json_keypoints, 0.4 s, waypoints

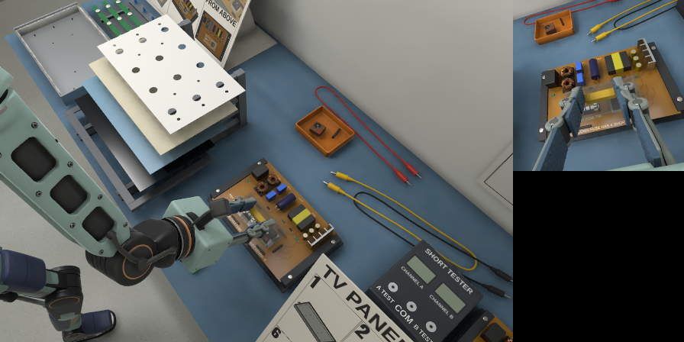R 621 -11 92, 70 31 -64, 40 -92 0, 43. Base. Camera 545 -308 754, 13 50 -85, 97 -26 0
{"arm": {"points": [536.3, -48.4, 169.0, 608.0, 17.2, 92.0, 633.0, -40.2, 91.8]}, "base": [0.0, 0.0, 0.000]}

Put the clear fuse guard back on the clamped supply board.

{"arm": {"points": [536.4, -48.4, 159.6, 610.5, 11.9, 82.7, 630.8, -34.7, 82.5]}, "base": [-0.2, 0.0, 0.000]}
